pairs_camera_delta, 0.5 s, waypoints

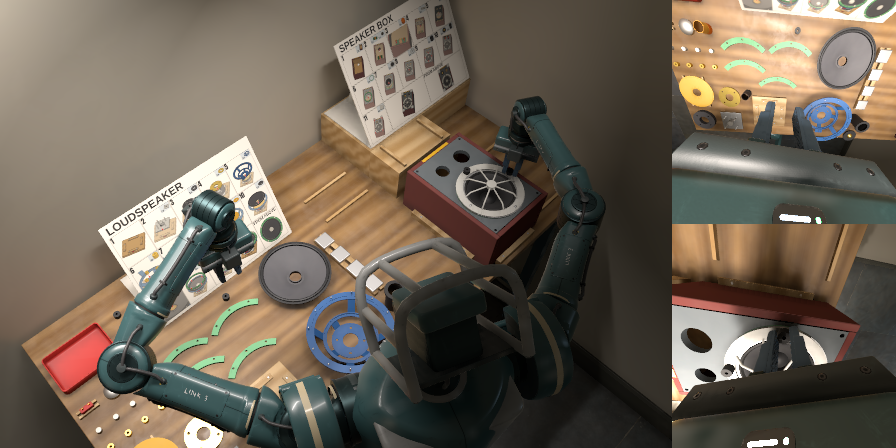R 452 -141 1668, 1 59 81, 91 33 -25, 17. L -218 98 1314, 0 58 81, 83 -46 33, 26. Base. Camera 1430, 0 -59 -81

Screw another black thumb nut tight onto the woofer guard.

R: position x=-1 y=+0 z=-1 rotation rx=+0.6 ry=+37.4 rz=+51.6 grip=-6 | L: position x=+0 y=+0 z=+0 rotation rx=+0.1 ry=+0.3 rz=+0.1 | base forward=+0 left=+0 turn_left=+0.0
